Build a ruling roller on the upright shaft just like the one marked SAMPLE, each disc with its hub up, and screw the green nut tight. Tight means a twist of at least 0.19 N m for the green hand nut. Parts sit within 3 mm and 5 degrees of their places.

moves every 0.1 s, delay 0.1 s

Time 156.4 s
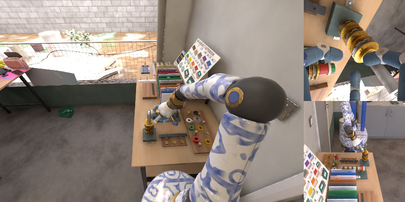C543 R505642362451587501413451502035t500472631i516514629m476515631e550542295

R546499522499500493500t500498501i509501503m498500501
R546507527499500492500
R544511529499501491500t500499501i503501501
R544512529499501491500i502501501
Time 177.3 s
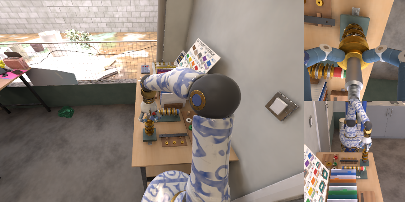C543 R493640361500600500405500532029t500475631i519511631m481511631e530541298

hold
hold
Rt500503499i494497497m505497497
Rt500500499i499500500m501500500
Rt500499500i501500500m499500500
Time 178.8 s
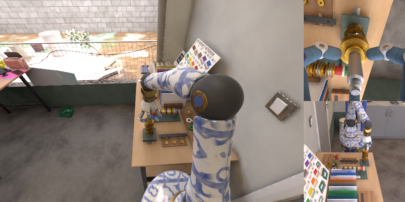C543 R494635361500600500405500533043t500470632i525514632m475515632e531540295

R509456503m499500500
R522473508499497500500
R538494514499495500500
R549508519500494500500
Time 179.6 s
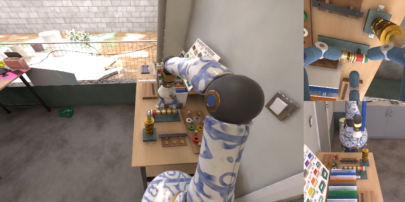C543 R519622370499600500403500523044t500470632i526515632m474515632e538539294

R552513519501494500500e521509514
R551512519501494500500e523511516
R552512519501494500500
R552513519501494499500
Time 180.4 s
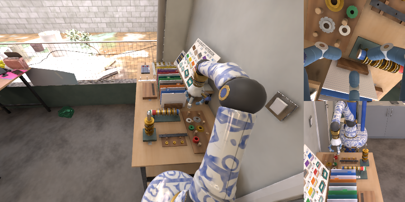C543 R562633386500600499400500505044t500470632i526515632m474515632e555551308

R541533515501496499500
R531543512501497499500
R520549508501498499500
R510553504
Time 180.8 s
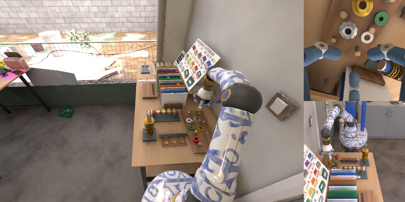C543 R579646393499600499400499499044t500470632i526515632m474515632e565561316

R503555502
R500549500
R499538500
R498523500
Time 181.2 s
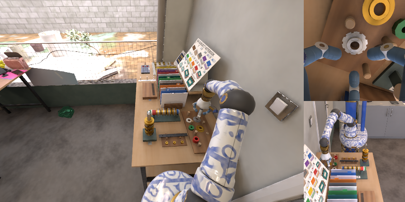C543 R582668394500600499400500498044t500470632i526515632m474515632e568570322

R498510500
R499502500
hold
hold
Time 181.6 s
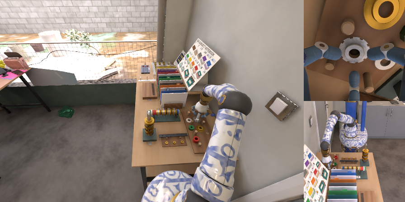C543 R582674394500600500400500498044t500470632i526515632m474515632e569573323

R501506500
R501513499
R501516499
R500513500
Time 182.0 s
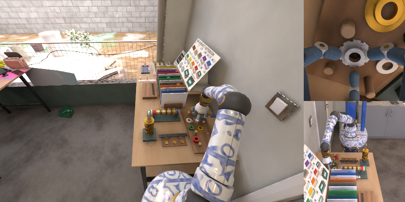C543 R582677394500600500400500498044t500470632i526515632m474515632e569574324

R500507500
R500503500
hold
hold
Rt500507500i496497500m505498500
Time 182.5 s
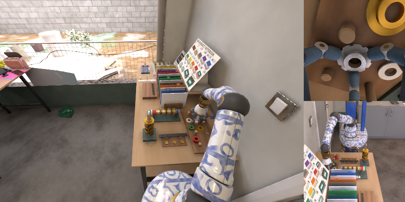C543 R582680394500600500400500498044t500470632i526515632m474515632e569575325

Rt500511500i491494500m509495500
Rt500504499i496497499m504498499
Rt500505497i492496495m508495495
Rt500507495i489494492m511494492
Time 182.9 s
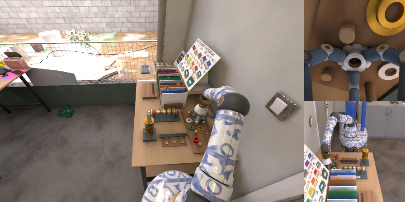C543 R582680394500600500400500498032t500477632i521512632m479512632e569575325

Ri490494494m511494494
Rt500507497i489494495
hold
hold
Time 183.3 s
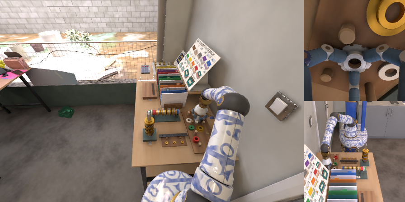C543 R582680394500600500400500498030t500478631i520511631m480511631e569576325

hold
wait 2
R500495500
R500487500
R499474500500501500500
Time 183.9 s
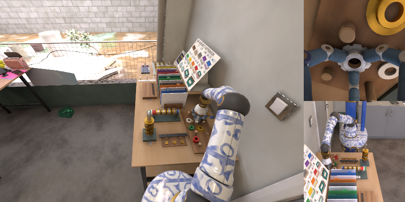C543 R582679394500600500400500498030t500478632i520511631m479511631e569575325

R498459499500503500500
R495449498500504500500
R489446496500506500500
R481447493500507500500
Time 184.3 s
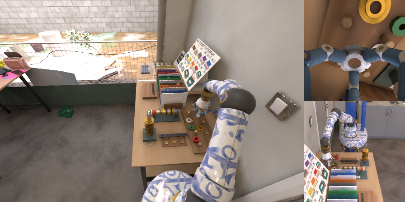C543 R581662393500600500400500502030t500478632i520511631m479511631e567568320

R473450490499509501500
R466456488499511501500
R460463486499512501500
R454469484499513500500
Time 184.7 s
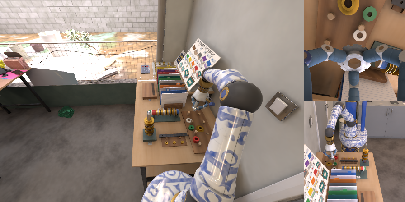C543 R569642389500600501401500516030t500478632i520511631m479511631e559556313

R451474483499513500500
R449477482499513501500
R449479481499513501500
R448480481499513501500
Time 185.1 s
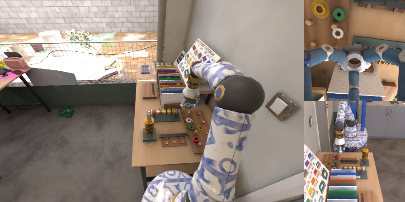C543 R547630381500600501407500537030t500478632i520511631m479511631e547544302

R448480481499514500500
R448481481499513500500
R448483481499512501500
R448487481499510501500
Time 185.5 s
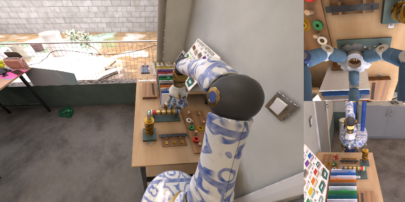C543 R528623374501600501414500551030t500478632i520511631m479511631e540541296

R447491481499509501500
R447495481499507500500
R448499481500504500500
R455503483500502501500
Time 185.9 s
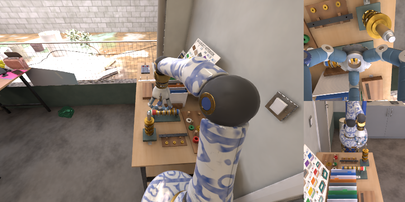C543 R506620366501600500421500561030t500478632i520511631m479511631e533538291

R466504487
R479503493
hold
hold
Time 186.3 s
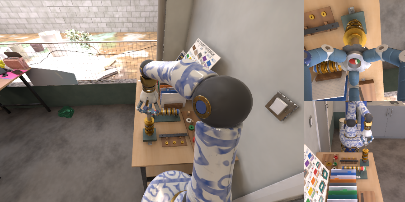C543 R494622361500600500422500562030t500478632i520511631m479511631e530538290

Rt500508495i490493494
hold
R500501500
R500503500
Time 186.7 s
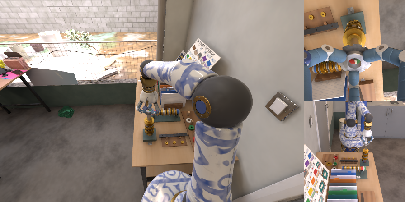C543 R494622361500600500422500562030t500478631i520511631m479511631e530538290

R500505499
R500505499
R500505500
R500506500
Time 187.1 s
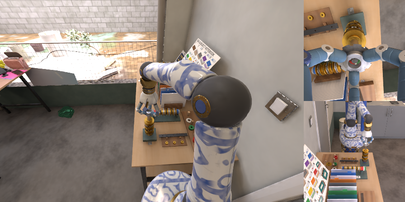C543 R494624361500600500422500562030t500478631i520511631m479511631e530538291

R501506500
R501505500
R500505500
R500506500
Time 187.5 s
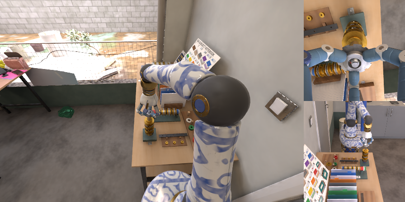C543 R494626361500600500422500562030t500478631i520511631m479511631e530539292

R500505500
hold
hold
R500501500
R500508500
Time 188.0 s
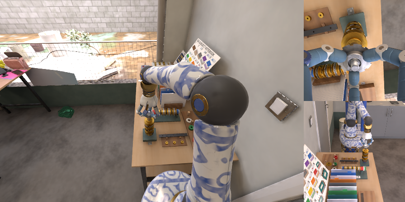C543 R494628361500600500422500562030t500478631i520511631m479511631e530539292

R500517500
R500522500
R500522499
R500516499
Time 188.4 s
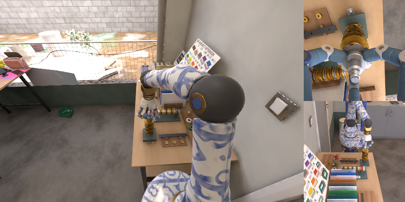C543 R494634361500600500422500562030t500478631i520511631m480511631e529540294

R500510500
R500504500
hold
hold
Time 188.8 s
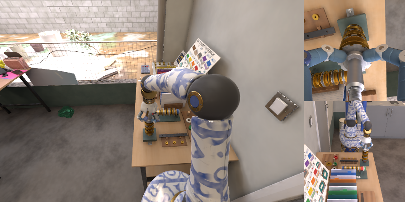C543 R494639361500600500422500562030t500478631i520511631m479511631e529541296

Rt500506497i492496496m508496496
Rt500502499i497498499m503499499
R500500500t500499500i501500500m499500500
Rt500499500i501500500m499501500
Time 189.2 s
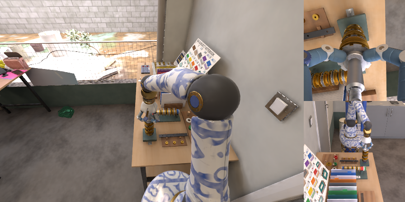C543 R494639361500600500422500562031t500477631i521511632m479512632e529541296

Rt500498500i501501500m499501500
Rt500498500i502501500m498501500
Rt500495500i504502500m496502500
Rt500496500
Rt500498500
hold
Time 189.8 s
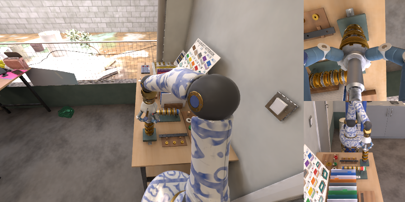C543 R494639361500600500422499562040t500472631i525513632m475514632e529541296

R501498500
R501488500
R500476500t500499500
R499461500t500498501
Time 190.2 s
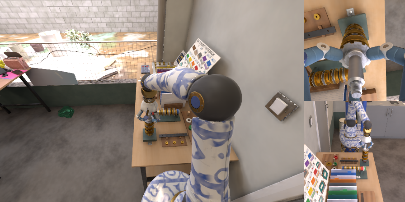C543 R494636361500600500422499562042t500472631i526514632m474514632e529540295

R501453500i500501501m500500501
R509458501499504500500
R518471502499508499500
R530490505499513499500m500501500
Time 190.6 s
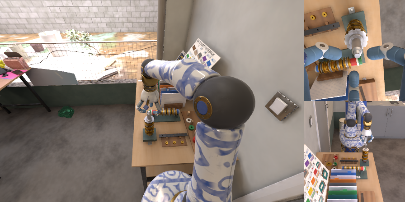C543 R496619361500600500424499565043t500470632i526515633m474514632e530538290

R539503506500517500500
R545510506500519500500
R545511506500520500500
R544511506500520500500
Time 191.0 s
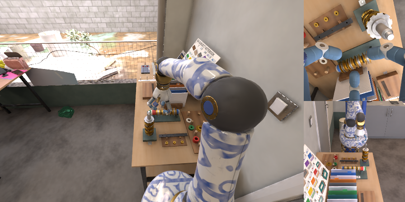C543 R512620363500600500442500581044t500470632i526515633m474515632e533537287

R545511506500520499500
R545511506500519499500
R544510506500519500500
R544510506500519500500
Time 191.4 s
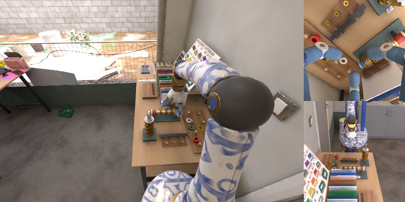C543 R531625366500600500467500594044t500470632i526515633m474515632e536537288

R544510506500520499500
R544511506500519499500
R544511506500519499500
R545511506500519500500
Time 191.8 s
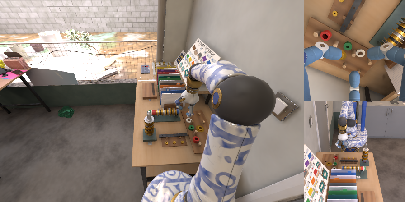C543 R549629369500600500494500600044t500470632i526515633m474515632e541539292

R545511506500519500500
R545514506500519499500
R544518506501519499500e518510514
R541527505501518499500
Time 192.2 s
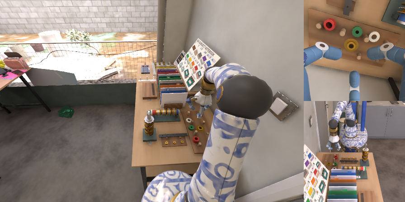C543 R568635371500600499522501598044t500470632i526515633m474515632e546542298

R537536505500517500500
R526546504500512500500
R516552503501507499500
R507555500501503499500
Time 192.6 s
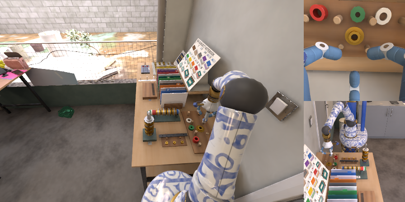C543 R581651373499600499542501591044t500470632i526515633m474515632e554549306

R502553499
R500544500
R499531500
R499516499
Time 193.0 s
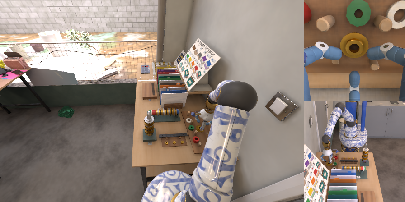C543 R582671373500600499543501590044t500470632i526515633m474515632e558557314

R499505499
hold
hold
hold
R499506500
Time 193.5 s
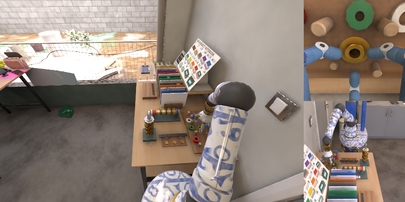C543 R582674373500600500543500590044t500470632i526515633m474515632e558558316

R499512500500501500500
R499515500
R500513500
R500508499
